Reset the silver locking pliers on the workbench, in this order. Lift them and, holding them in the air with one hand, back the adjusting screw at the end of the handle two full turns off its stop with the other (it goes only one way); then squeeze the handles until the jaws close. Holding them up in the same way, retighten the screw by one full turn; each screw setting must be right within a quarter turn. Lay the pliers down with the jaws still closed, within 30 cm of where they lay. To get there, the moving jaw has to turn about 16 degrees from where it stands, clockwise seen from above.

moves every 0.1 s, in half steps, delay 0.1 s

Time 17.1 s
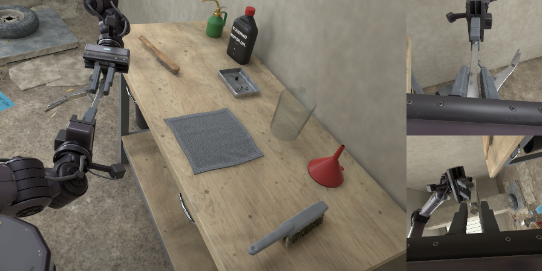C544 R460632392501510599478597490021e396581290 L459632412500532405400500500019e409545496

R496498499501510607500
R497498499500510605500
R497498499501510607500
R496498499501510607500
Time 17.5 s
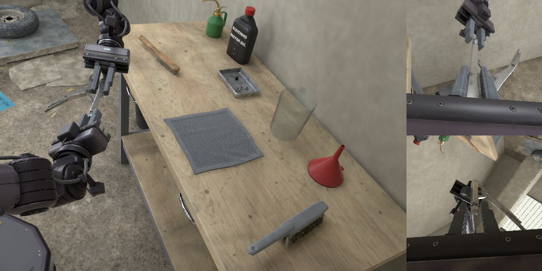C544 R460632392501510599413550496021e394586292 L459632412500532405400500500019e409545496

R496498499501510607500
R496498499501512607500
R496498499501512607500
R495498497501510607500
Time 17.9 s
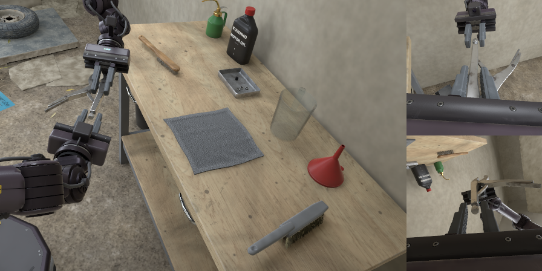C544 R460632392501510599405470504021e392590296 L459632413500532405400500500019e409545496

R496496499501510607500
R496498499500510605500
R496498499501510607500
R497498499501512607500
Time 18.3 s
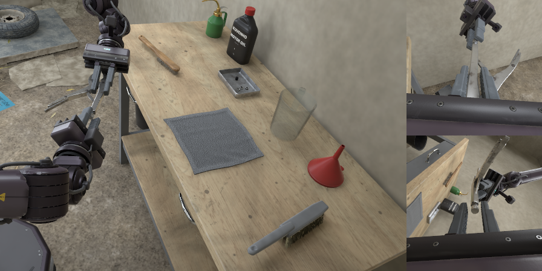C544 R460632392501510599457410510021e392593302 L459632412500532405400500500019e409545496

R496496499500512605500
R494498500501510607500
R496496499503510606500e511492513
R496496499502510598500e508492499
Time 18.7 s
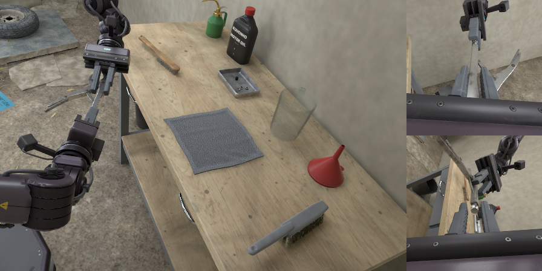C544 R460632392501511599538408510021e392595307 L459632412500532405400500500019e409545496

R497498497501506561500
R497498497500502521500
hold
R496496499
